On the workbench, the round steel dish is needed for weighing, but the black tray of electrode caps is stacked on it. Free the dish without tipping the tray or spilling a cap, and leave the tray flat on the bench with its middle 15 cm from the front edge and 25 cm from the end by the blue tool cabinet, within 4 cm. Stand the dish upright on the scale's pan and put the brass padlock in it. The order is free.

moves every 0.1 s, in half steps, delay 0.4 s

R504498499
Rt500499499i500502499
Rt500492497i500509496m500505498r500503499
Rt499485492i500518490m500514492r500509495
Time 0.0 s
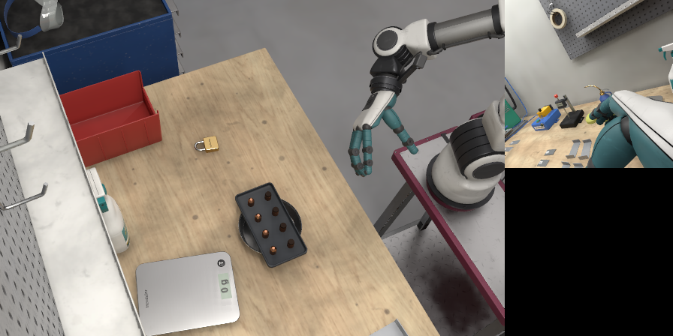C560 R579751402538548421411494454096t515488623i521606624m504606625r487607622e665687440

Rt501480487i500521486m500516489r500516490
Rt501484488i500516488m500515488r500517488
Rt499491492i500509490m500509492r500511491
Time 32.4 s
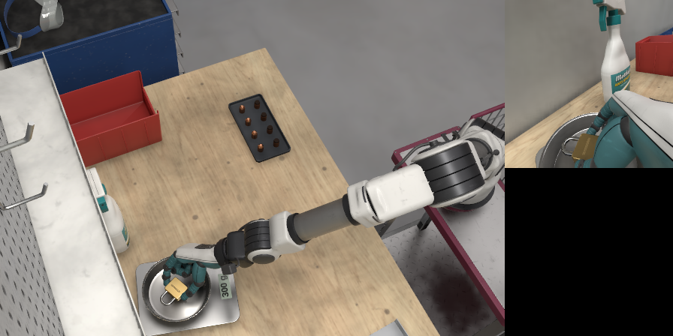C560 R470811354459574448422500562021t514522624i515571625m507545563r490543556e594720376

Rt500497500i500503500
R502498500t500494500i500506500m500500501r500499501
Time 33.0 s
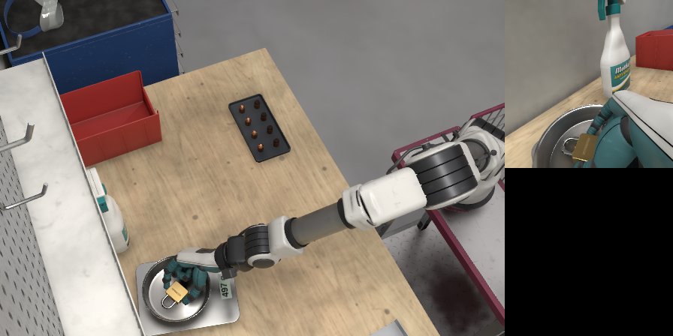C560 R470815354459574447422500562025t515519624i514574625m507545563r490543556e591722376

Rt500501500i500501500r500500503
R502498501i500498500
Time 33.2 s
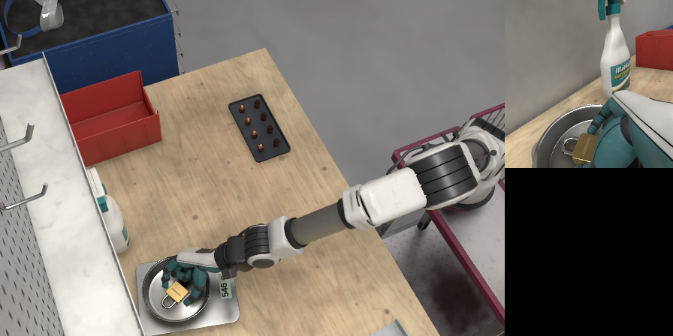C560 R470815354459574447422500562033t515514624i515580626m507544566r490542559e591722376

Rt500503500r500500501
Rt500504500i500497500
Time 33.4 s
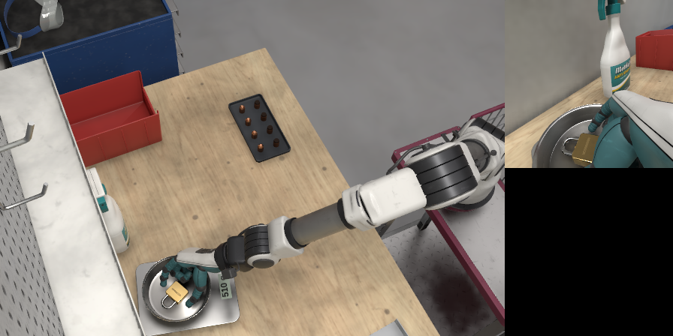C560 R470815354459574447422500562039t515510624i515584626m507543571r490540563e591722376

Rt500512499i500490499m500500498r500500498
R502496500t501517498i501484498m500500497r500500497
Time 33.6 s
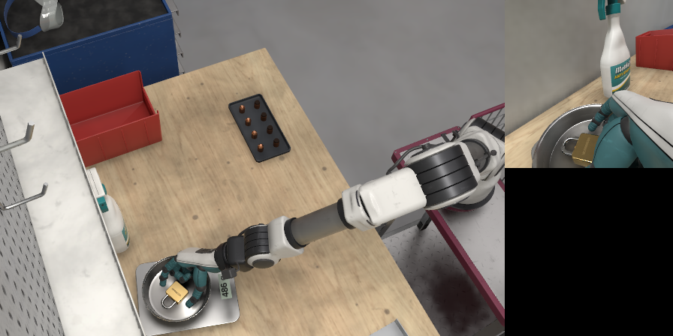C560 R470815354459574447422500562039t515510624i515584626m507544573r490540565e591722376

R502488500t500513498m500500497
R502474501t500508499m500500497r500500497
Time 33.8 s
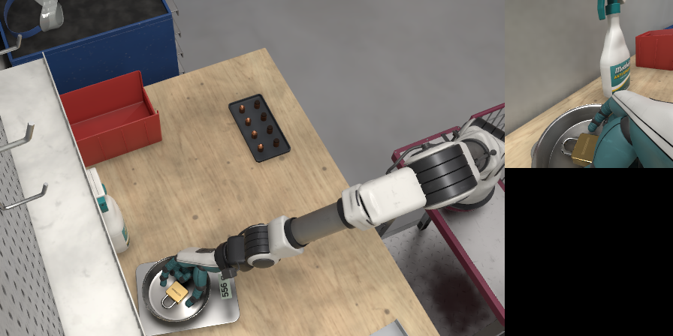C560 R470815354459574447422500562037t515511624i515583626m507544574r490540566e591722376

R507458502t500504500i500497500m500500499r500500499
R511446502t500494501i500506501m500500502r500500501
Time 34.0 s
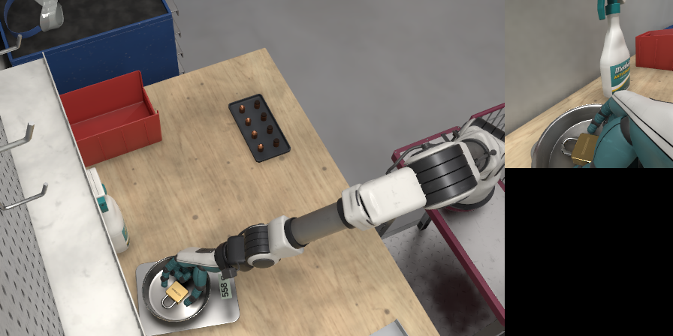C560 R470815354459574447422500562028t516517624i515577625m507544572r490540565e591722376

R525438510497500503500t500485501i499514501m500500504r500500504
R544438520493500506500t500483500i499515500m500500504r500500504
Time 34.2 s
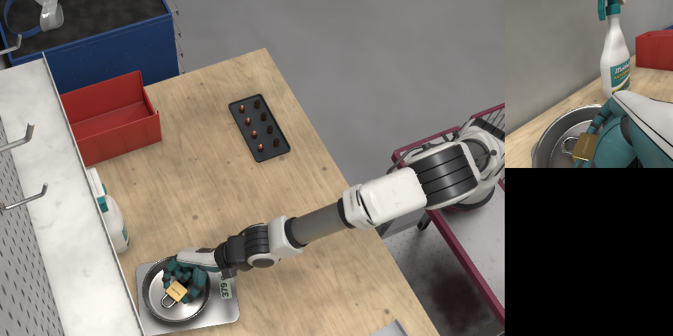C560 R470814354459574447422500562021t515522623i516573625m507544571r490540563e591722376

R563444530492500508500t500488500i500510500
R578450535490500509500e550434562
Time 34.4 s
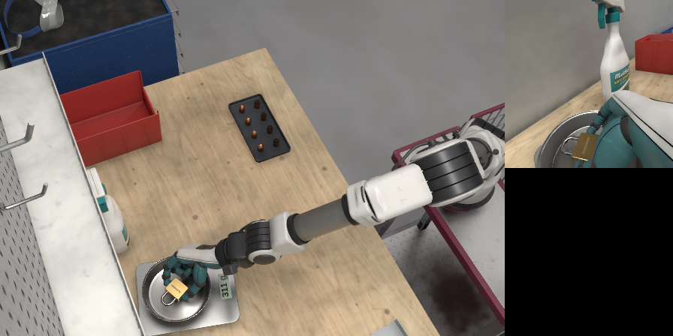C560 R471809355459574447422500562022t515522624i515574625m507544570r490540562e593720376

R579458537488500509500e548442564
R572464532489498507500e543452560
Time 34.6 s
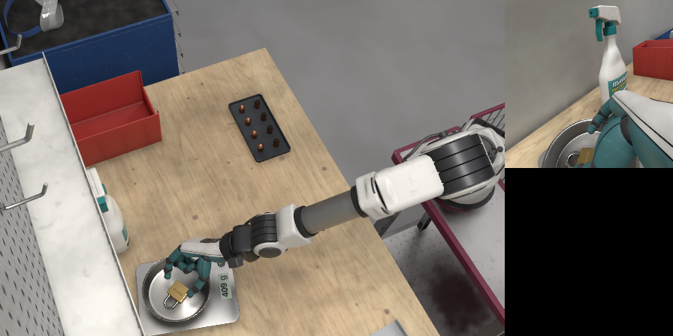C560 R474803356457573446422500562035t515513625i515583626m507544573r490540564e597716378

R559472525491498506500e534464549
R548476521493500506500e528472541
